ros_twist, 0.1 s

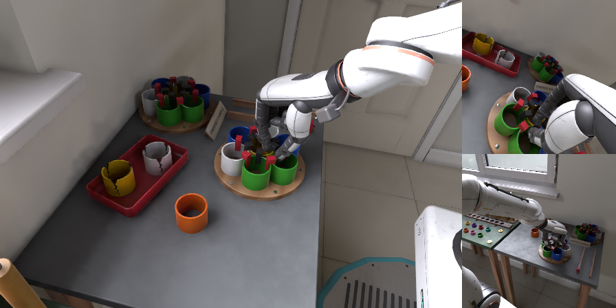R 515 -20 70, 5 -3 -100, 91 -42 6, 0, tips 22 51 176, 24 82 177, 9 64 89, -14 61 79, -31 59 72. Base. Camera 432 476 493, 25 -70 -67, -93 -37 5

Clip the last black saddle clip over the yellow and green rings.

twist: {linear: {x: 0.000, y: 0.001, z: -0.022}, angular: {x: 0.00, y: 0.00, z: 0.00}}
gripper: {position: 0.000}
thumb: {thumb_x: 0.000, thumb_y: 0.000, thumb_z: 0.000}
index: {index_x: 0.000, index_y: 0.000, index_z: 0.000}
middle: {middle_x: 0.000, middle_y: 0.000, middle_z: 0.000}
ring: {ring_x: 0.000, ring_y: 0.000, ring_z: 0.000}
little: {little_x: 0.000, little_y: 0.000, little_z: 0.000}
cmd_vel: {linear: {x: 0.000, y: 0.000}, angular: {z: 0.00}}
